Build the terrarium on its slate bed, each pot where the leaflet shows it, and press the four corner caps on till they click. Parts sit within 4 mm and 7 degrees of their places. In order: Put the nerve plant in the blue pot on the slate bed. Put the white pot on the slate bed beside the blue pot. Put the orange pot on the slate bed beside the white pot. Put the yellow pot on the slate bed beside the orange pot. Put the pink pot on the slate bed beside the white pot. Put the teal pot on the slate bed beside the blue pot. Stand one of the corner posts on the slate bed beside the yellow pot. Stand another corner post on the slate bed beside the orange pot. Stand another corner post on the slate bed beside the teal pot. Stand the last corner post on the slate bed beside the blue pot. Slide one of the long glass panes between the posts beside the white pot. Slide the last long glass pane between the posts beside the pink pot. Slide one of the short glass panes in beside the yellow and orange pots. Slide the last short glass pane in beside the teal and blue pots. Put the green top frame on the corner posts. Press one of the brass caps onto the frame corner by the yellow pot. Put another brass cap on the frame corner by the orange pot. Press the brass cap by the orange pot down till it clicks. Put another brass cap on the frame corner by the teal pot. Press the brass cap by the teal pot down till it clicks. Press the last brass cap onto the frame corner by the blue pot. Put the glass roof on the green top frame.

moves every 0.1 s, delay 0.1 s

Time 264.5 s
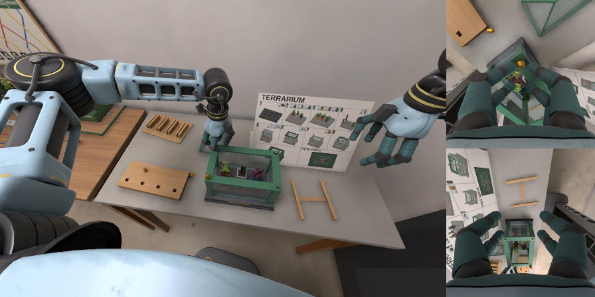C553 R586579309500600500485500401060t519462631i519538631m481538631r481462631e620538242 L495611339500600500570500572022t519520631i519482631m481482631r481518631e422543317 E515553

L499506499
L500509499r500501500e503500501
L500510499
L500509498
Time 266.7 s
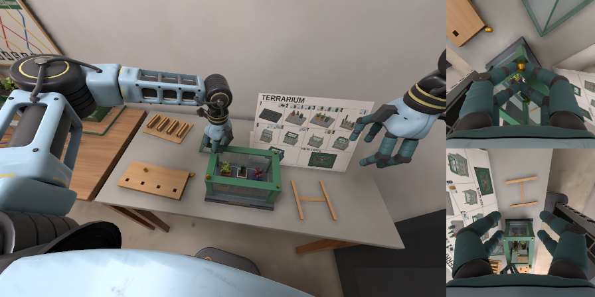C553 R586579309500600500485500401060t519462631i519538631m481538631r481462631e620538242 L495615339500600500570500572008t519513630i519488631m481494628r481504628e423544317 E515553

Lt500482491i500530482m500521488r500479487
L499496499
Li500529483m500520488
L500496499t500482492
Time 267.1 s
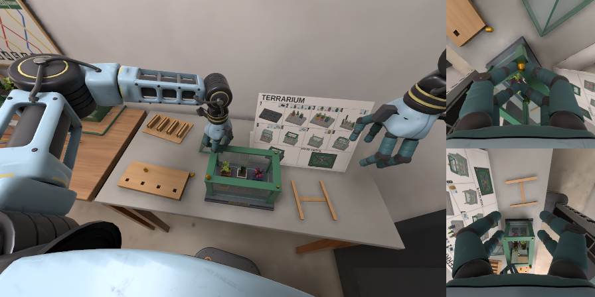C553 R586579309500600500485500401060t519462631i519538631m481538631r481462631e620538242 L495614339500600500570500572008t519513630i519489631m481494628r481504628e423543317 E515553

hold
Lt500483492m500519489r500480488
hold
Lt500484492i500528484m500518489r500481489
Lt500484493i500527485m500518490r500482489
Lt500488495i500521490m500513493r500486493
L499499499t500496499i500507497m500505498r500495498
L499501499t500501500i500499500m500499500r500501500
Lt500503500i500497500m500497500r500503500
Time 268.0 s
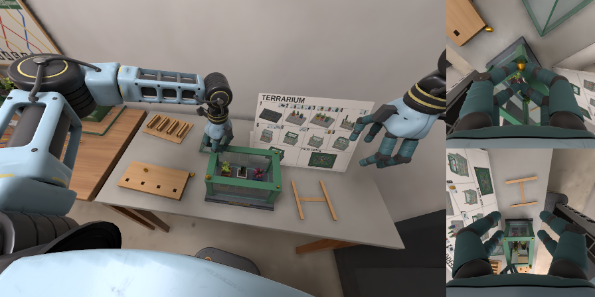C553 R586579309500600500485500401060t519462631i519538631m481538631r481462631e620538242 L495614339500600500570500572009t519513630i519488631m481493628r481505628e423543317 E515553

L499499499t500505500i500495500m500495500r500505500
L499490499t500507500i500493499m500492501r500510501
L497481499500502500500t500504500m500492502r500511502
L491477498498506500500i500497500m500493502r500509502
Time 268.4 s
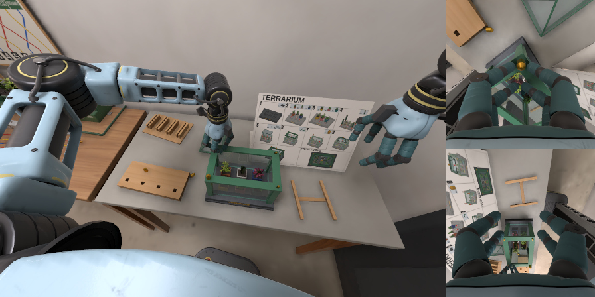C553 R586579309500600500485500401060t519462631i519538631m481538631r481462631e620538242 L495613339500600500570500572020t519519631i519483631m481488629r481510629e423543317 E515553

L484481497496511500500
L478489496495516500500m500497501r500503501
L473496495494520500500t500500501
L471500495493521499500
